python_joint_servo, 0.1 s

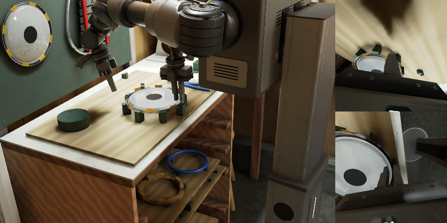R joints 93 7 -111 118 -70 -3 102, 369 -67 990, -7 -1 -100, -99 -13 8, 13. L joints 95 -12 -139 43 -53 54 20, 609 29 1009, -24 -14 -96, 69 -72 -7, 0. Torso joints 862. Base. Camera -407 1025 1576, 55 -72 -43, -81 -59 -4
right.servo_j([1.615, 0.117, -1.930, 2.067, -1.221, -0.053, 1.786])
right.gripper.move(0.013)
left.servo_j([1.658, -0.202, -2.422, 0.743, -0.928, 0.949, 0.350])
left.gripper.move(0.000)
torso.move(0.862)
base.move(0.000, 0.000, 0.000)

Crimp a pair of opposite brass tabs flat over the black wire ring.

right.servo_j([1.616, 0.120, -1.928, 2.067, -1.220, -0.052, 1.785])
left.servo_j([1.656, -0.205, -2.426, 0.738, -0.927, 0.952, 0.351])
